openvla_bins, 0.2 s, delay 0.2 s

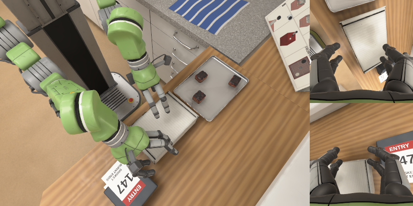R 1 163 498, 55 58 60, -75 67 5, 67, tips 18 -61 147, 18 23 147, -18 23 147, -18 -60 147. L 0 -8 595, 27 67 69, 35 60 -72, 102, tips 18 59 146, 18 -59 147, -18 -60 147, -18 60 147. Base. Camera 652, -4 -42 -91

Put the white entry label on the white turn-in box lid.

107 123 128 142 162 153 91 128 134 128 128 128 128 128 128 128 128 133 128 145 121 126 132 152 157 255 128 130 127 128 128 128 128 128 128 128 128 128 128 128 128
